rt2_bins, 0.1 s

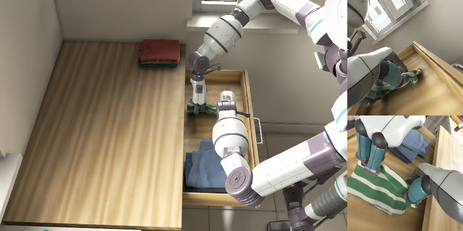R 528 -414 72, -1 -25 -97, 7 96 -25, 0, tips 22 51 151, 28 72 154, 5 71 154. L 399 -382 90, -3 -31 -95, 6 95 -31, 0, tips 23 -51 152, 30 -71 154, 6 -68 153. Base. Camera 682 1061 1618, -1 -67 -74, -100 1 1

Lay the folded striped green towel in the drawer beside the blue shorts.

0 128 132 125 128 128 128 255 128 128 128 128 128 128 128 128 128 128 132 125 128 128 128 255 128 128 128 128 128 128 128 128 128 128 128 128
